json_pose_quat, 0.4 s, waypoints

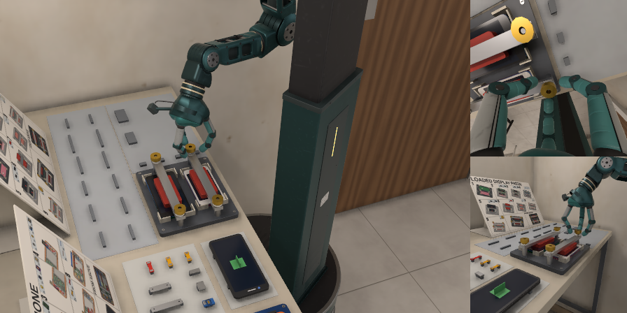R 112 262 70, 0 0 -100, 12 -99 0, 43, tips 0 -29 152, 25 15 152, -26 15 152. Base. Camera -661 1200 1030, 43 -64 -63, -82 -58 3
{"arm": {"position": [0.112, 0.262, 0.070], "rotation": [0.001, -0.998, -0.061, 0.000], "gripper": 0.043, "thumb": [0.000, -0.029, 0.152], "index": [0.025, 0.015, 0.152], "middle": [-0.026, 0.015, 0.152]}, "base": [0.000, 0.000, 0.000]}

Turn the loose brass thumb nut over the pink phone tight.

{"arm": {"position": [0.116, 0.242, 0.070], "rotation": [0.001, -0.998, -0.063, -0.001], "thumb": [0.000, -0.030, 0.152], "index": [0.026, 0.015, 0.152], "middle": [-0.027, 0.015, 0.152]}, "base": [0.000, 0.000, -0.001]}
